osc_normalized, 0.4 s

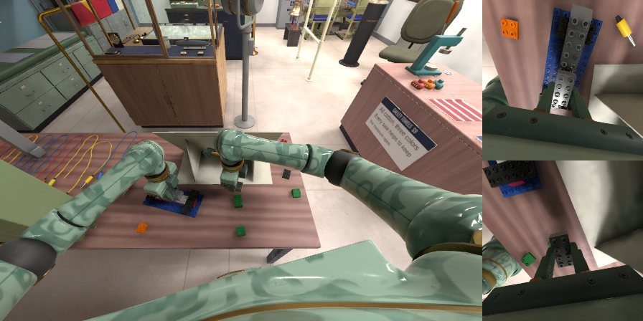R 413 -56 103, 0 1 -100, 90 -44 0, 30. L 446 168 73, -1 0 -100, 89 -45 -1, 30. Base. Camera 124 -17 614, 60 -14 -79, -23 -97 0

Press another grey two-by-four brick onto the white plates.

[0.000, 0.000, 0.000, 0.000, 0.000, 0.000, 0.99, 0.007, 0.008, -0.085, 0.000, 0.000, 0.000, 0.63, 0.000, 0.000, 0.000]
